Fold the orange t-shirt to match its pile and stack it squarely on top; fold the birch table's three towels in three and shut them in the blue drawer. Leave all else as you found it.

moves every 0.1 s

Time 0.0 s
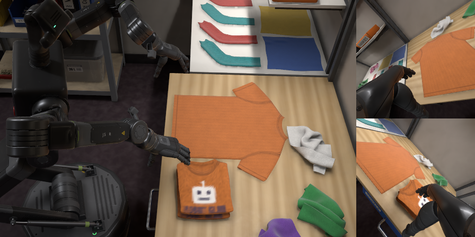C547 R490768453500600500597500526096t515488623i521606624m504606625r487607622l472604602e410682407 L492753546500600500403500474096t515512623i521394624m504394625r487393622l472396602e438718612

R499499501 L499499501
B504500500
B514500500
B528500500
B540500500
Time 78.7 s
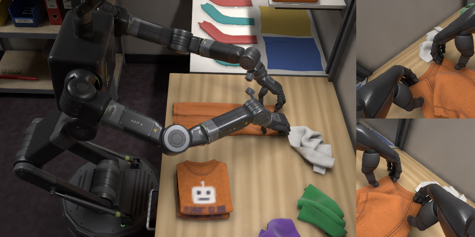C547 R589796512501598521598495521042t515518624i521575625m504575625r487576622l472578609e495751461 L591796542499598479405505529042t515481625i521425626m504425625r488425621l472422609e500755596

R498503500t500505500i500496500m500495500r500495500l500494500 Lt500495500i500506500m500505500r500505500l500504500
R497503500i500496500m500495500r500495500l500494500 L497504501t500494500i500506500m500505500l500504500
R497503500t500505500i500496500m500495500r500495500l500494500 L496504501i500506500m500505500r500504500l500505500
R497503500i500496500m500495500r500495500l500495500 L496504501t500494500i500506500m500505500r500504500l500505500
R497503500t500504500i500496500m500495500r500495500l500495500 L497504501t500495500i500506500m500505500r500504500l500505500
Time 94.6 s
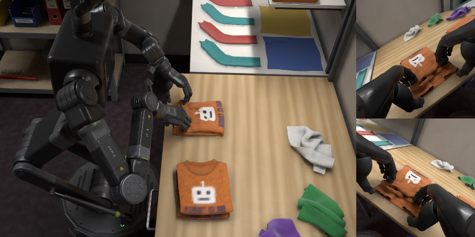C547 R496791515501597524600497509045t515517624i521576625m504577625r487577622l472579609e459772427 L497791545497597476402502518044t515483624i521424625m504423625r487423622l473421609e461780632

B497500500
B497500500
B497500500
B497500500
B496500500
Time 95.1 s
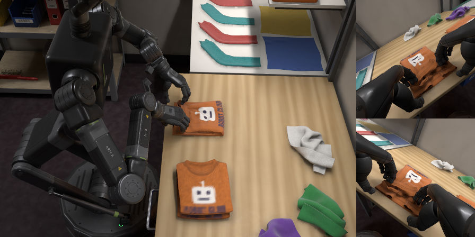C547 R494791515501597524600497509045t515517624i521576625m504577625r487577622l472579609e458772427 L495791545497597476402502518044t515483624i521424625m504423625r487423622l473421609e460780632

B496500500
B495500500
B495500500
B495500500
B495500500
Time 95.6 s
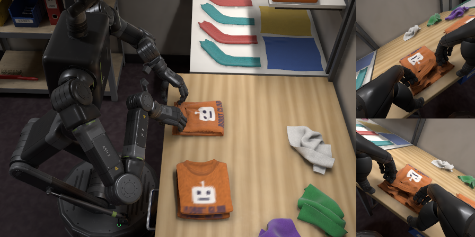C547 R491791515501597524600497509045t515517624i521576625m504577625r487577622l472579609e455772427 L493791546497597476402502518044t515483624i521424625m504423625r487423622l473421609e457780632

B495500500
B495500500
Rm500499501 B495500500
B495500500
B494500500
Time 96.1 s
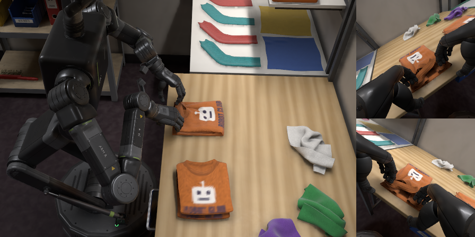C547 R489791515501597524600497509044t515517624i521576625m504576626r487577622l472579609e452772427 L490791546497597476402502518044t515483624i521424625m504423625r487423622l473421609e454780632

B494500500
B495500500
B495500500
B495500500
B495500500
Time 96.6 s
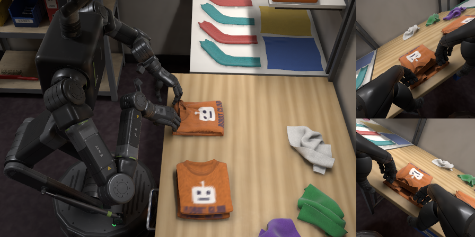C547 R486791516501597524600497509044t515517624i521576625m504576626r487577622l472579609e449772427 L487791546497597476402502518044t515483624i521424625m504423625r487423622l473421609e451780632

B495500500
B495500500
B496500500
B496500500
B496500500
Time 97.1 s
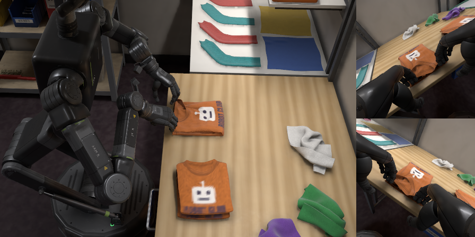C547 R483791516501597524600497509044t515517624i521576625m504576626r487577622l472579609e447772427 L485791546497597476402502518044t515483624i521424625m504423625r487423622l473421609e449780632

B496500500
B497500500
B497500500
hold
B498500500
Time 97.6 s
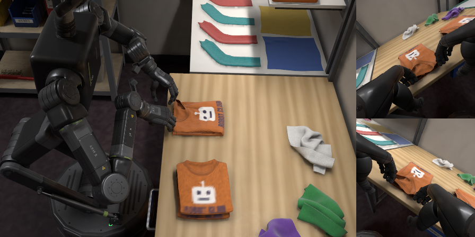C547 R481791516501597524600497509044t515517624i521576625m504576626r487577622l472579609e445772427 L483791546497597476402502518044t515483624i521424625m504423625r487423622l473421609e447780632

hold
B499500500
hold
hold
hold
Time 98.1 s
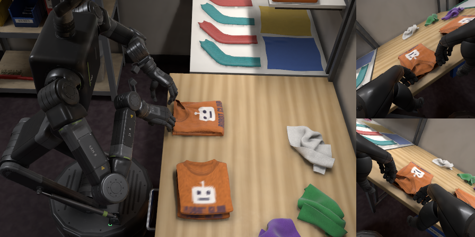C547 R481791516501597524600497509044t515517624i521576625m504576626r487577622l472579609e445772427 L482791546497597476402502518044t515483624i521424625m504423625r487423622l473421609e447780632

R503492499t500499500i500501500m500501499r500501500l501501500 L503492501t500501500i500499500m500499500r500499500l500499500
R506484498500499501500 L507484501500501500500
R511475497500497501500m500501500 L511475502500502500500
R516471496500497501500 L515472503500503501500
R522474497500497502500 L521475502501503501500
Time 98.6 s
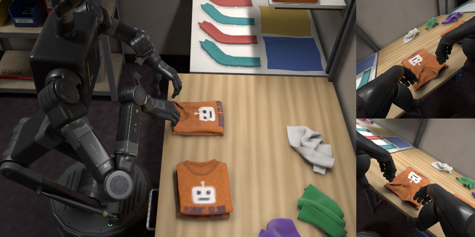C547 R486781514498597524599498512046t515516624i521577625m504577625r487578622l473580609e450767427 L487781547496597476402501521046t515484624i521423625m504423625r487422622l473420609e453776631

R528481498499497502500 L527481500501503502500
R535487498499497502500 L533486498501503502500
R541489498499497502500 L539489498501503502500
R544491498499497502500 L542492498501503501500
R547493499500497501500e517487507 L545493498501503501500
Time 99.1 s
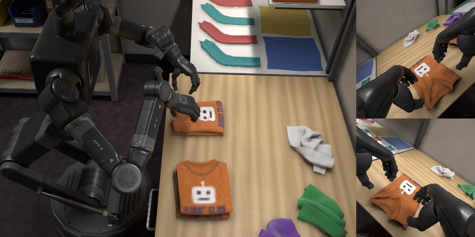C547 R505775514493597522598503518046t515516624i521577625m504577625r487578622l473580609e458761430 L506775546491597478404497526046t515484624i521423625m504423625r487422622l473420609e463770627

R547495498499497501500e516488508 L545494498501503501500
R547497498499497501500e516489512 L545496498501503501500
R548499498500498501500 L546499498500503501500
R548503498500498501500 L546503498500502501500
R545508498500498501500 L544508498500501502500
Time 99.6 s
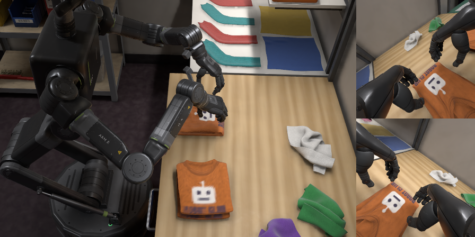C547 R530775513488597521597507523046t515516624i521577625m504577625r487578622l473580609e467756436 L529775545487597480405494531046t515484624i521423625m504423625r487422622l473420609e472764621

R540513498500499501500 L539513497500501501500
R526519499 L525519498500501501500
R512523500500500500500 L511523498
R502524501 L502524499
R499521501 L499521499
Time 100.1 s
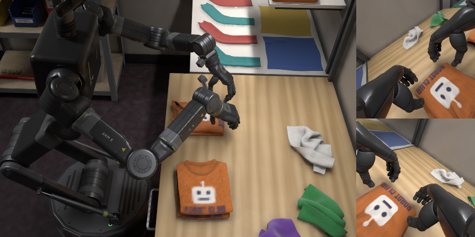C547 R539786513487597521597508524046t515516624i521577625m504577625r487578622l473580609e469758441 L539786544485597480406492532046t515484624i521423625m504423625r487422622l473420609e474765616

R498513501 L499512500
R499505500 L499504500
hold
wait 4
R498498501
hold
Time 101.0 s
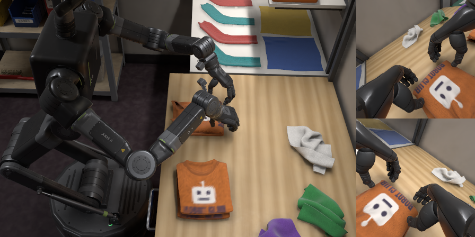C547 R539788513487597521597508524046t515516624i521577625m504577625r487578622l473580609e468759442 L539788544485597480406492532046t515484624i521423625m504423625r487422622l473420609e472767616

hold
hold
R499500500 L499501500
R498502500 L499503500
R498505500 L499505499
R498506500 L500506499
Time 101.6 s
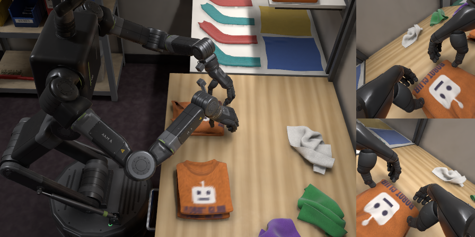C547 R539790513487597521597508524046t515516624i521577625m504577625r487578622l473580609e467760441 L539790544485597480406492532046t515484624i521423625m504423625r487422622l473420609e472767616

R499508500 L500507499
R499509500 L499508499
R499508501 L499508499
R498507501 L499508499
R498505500 L499506499
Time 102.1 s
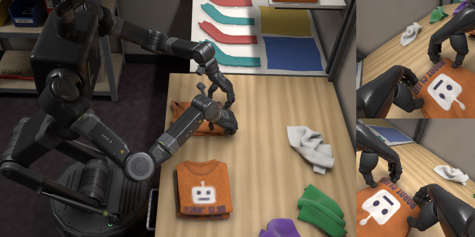C547 R538794513487597521597508524046t515516624i521577625m504577625r487578622l473580609e466762442 L539794543485597480406492532046t515484624i521423625m504423625r487422622l473420609e471769616

R498504500 L499504499
hold
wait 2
Rt499500501
R499501500 L499501500
R499502500 L499503500
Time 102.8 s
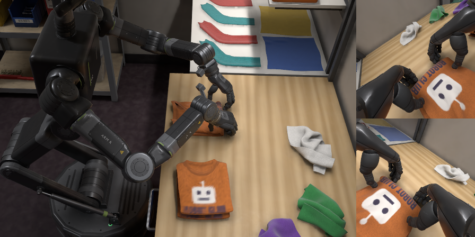C547 R538795513487597521597508524046t515516625i521577625m504577625r487578622l473580609e466762442 L539795543485597480406492532046t515484624i521423625m504423625r487422622l473420609e471769615

R499502500 L499504500t500499500
L499503499
R499501501 L499502499
Rt499500499
R499501500 L498503500r500499500
R499501500
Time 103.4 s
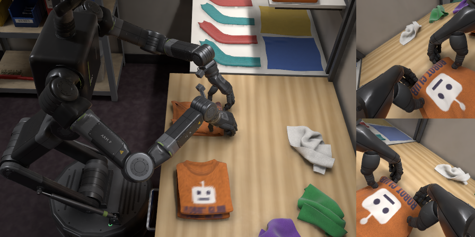C547 R538796513487597521597508524046t515516624i521577625m504577625r487578622l473580609e466763442 L539796543485597480406492532046t515484624i521423625m504423625r487423622l473420609e470770615

R499502500
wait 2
Rt500505500i500495500m500495500r500495500l500494500 Lt500495500i500504500m500505500r500505500l500505500
R498502500 L497503500
R497502499i500495500m500495500r500495500l500495500 L496503501t500495500i500504500m500505500l500505500
R496501499t500504500i500496500m500495500r500495500l500495500 L496503501t500495500i500504500m500505500r500505500l500505500
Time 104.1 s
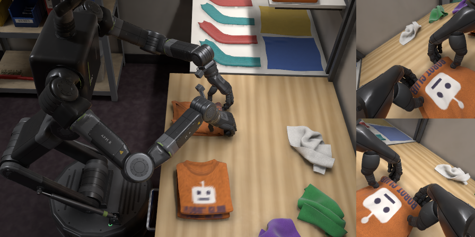C547 R538796513487597521597507524038t515519624i521572625m504572625r487573621l473574609e466763442 L538796543486597480406493532038t515480624i521427625m504428625r487427621l472426609e470770615

R496502499t500504500i500496500m500495500r500495500l500495500 L496503501500500500500i500504500m500505500l500505500
R496502499t500504500i500495500m500495500r500495500l500495500 L496503501t500496500i500504500m500505500r500504500l500505500
R496502499t500504500i500495500m500495500r500495500l500495500 L495503501t500495500i500504500m500505500r500504500l500505500
R496502500t500504500i500495500m500495500r500495500l500495500 Lt500495500i500504500m500505500r500504500l500505500
R496501500t500504500i500495500m500495500r500495500l500495500 L496503501t500495500i500504500m500505500r500504500l500505500
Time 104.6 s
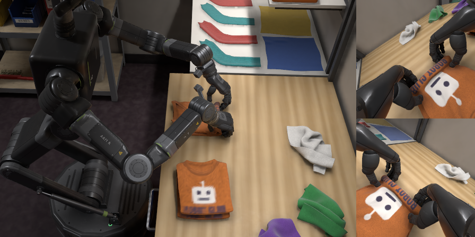C547 R536796513487597521597508524025t515524624i521565625m504564625r487565621l473566609e465763441 L537796543486597480406493532026t515476625i521433625m504435625r488433621l472434609e469770616

R496502499t500504500i500495500m500495500r500495500l500495500 L496503501t500495500i500504500m500505500r500504500l500505500
R496502499t500504500i500495500m500495500r500495500l500495500 L495503501t500495500i500504500m500505500r500504500l500505500
Rt500504501i500494500m500494500r500495500l500495500 Lt500494500i500505500m500506500r500504500l500505500
R496502499t500504501i500494500m500494500r500495500l500495500 L496503501t500494500i500505500m500506500r500504500l500505500
R496502499500500500500t500505500i500493499m500494499r500495500l500495500 L496503501t500494500i500505500m500507499r500504500l500506500
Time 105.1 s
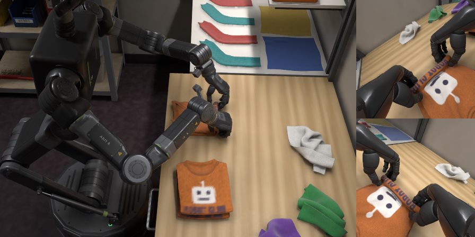C547 R535796513487597521597508524015t515528625i521559626m504558626r487558621l472559609e464763440 L536796544486597480406493532017t515472625i521438626m504440626r488439621l472441609e469771617

Rt500507499i500493499m500493499r500495500l500495500 L496503501t500498500i500506500m500507499r500504500l500506500
Rt500507499i500493499m500493499r500495500l500495500 Li500506500m500508499r500504500l501506500
Rt500502500i500494500r500495500l500495500 Li500507499m500508499r500504500l501506500
R498502499i499493499m500493499r500495500l500495500 L498503501t499499499i500508499m500508498r500504500
Ri499492498r500495500 Li500508499m500508498r500504500
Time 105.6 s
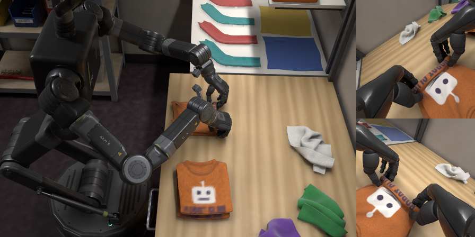C547 R535796513487597522597508524008t515529625i521553626m503551627r487549622l472550609e464763440 L536796544486597480406493532011t516472625i521445626m504447627r487446621l473450609e469771617

Rt501522493i498488495m501493496 Li500508499m500503498r500505500
Rt504539484i498480491m502489494 Lt499495499i500507498m500503498r500505500
Rt507550473i497474486m502486491 Lt500478494i499511495m501507496r500505500
Ri498474486 Lt503462485i498518491m501512494
Rm500484491 Lt505452475i497523487m502515492
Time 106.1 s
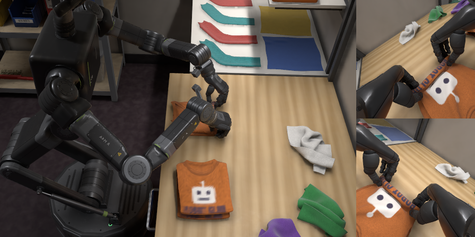C547 R535796513487597522597508524003t515534625i521552626m503552627r487547622l472549609e464763440 L535796544486597480406493532004t517470625i521451625m503451625r487452622l473451609e468771617

Ri497472486m502483491 Lt505453475m502514493
Rt506547473i497472485 Li497525486
Li497526486m503515492
Ri497472485m502482490 Lt504455475i496527486
hold
Li497528485
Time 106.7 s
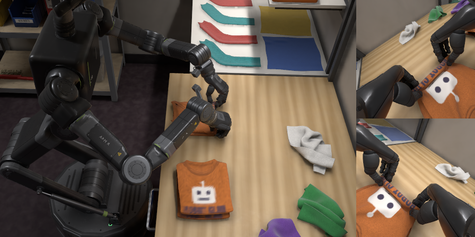C547 R535796513487597522597508524003t515534625i521552626m504552627r487547622l472549609e464763440 L535796544486597480406493532002t517467624i522449626m503451626r487453622l473451609e468771617

R499501499 L499501501t505454474i496528485
R499498499 L498498501
R499493499500500499500 L498492501500500499500
R498487499500500498500 L498486501500500498500
R497482499499501497500 L498481501500499497500
